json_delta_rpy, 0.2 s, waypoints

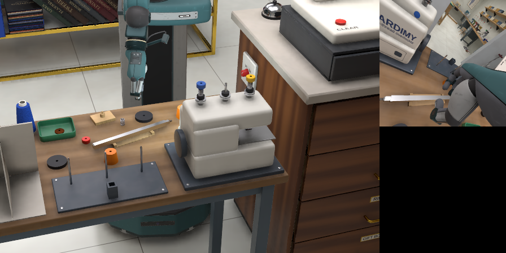R 540 -58 129, -1 0 -100, 99 -15 -1, 14, tips 17 27 107, 18 68 108, 7 44 74. Camera 2134 -46 1090, -83 7 -56, 8 100 2

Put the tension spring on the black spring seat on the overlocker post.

{"arm": {"position": {"x": -34.7, "y": -56.3, "z": -64.6}, "rotation": {"roll": -0.1, "pitch": -0.5, "yaw": -7.6}, "grip": 0.14, "thumb": {"thumb_x": 0.0, "thumb_y": 0.4, "thumb_z": 0.8}, "index": {"index_x": 0.0, "index_y": 0.1, "index_z": 0.0}, "middle": {"middle_x": 0.0, "middle_y": 0.0, "middle_z": 0.1}}}
